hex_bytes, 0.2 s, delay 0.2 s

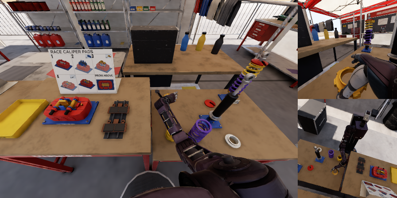R 145 546 529, -8 68 73, 95 -16 25, 81, tips 6 -4 104, 21 112 91, 3 104 102, -13 93 99, -32 81 88. Base. Head -17 48. Camera 1375, 0 74 67, 100 0 0

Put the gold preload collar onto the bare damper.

8FC7426D09518446DF000800800800800800800800800800800800800800800800800800800800800
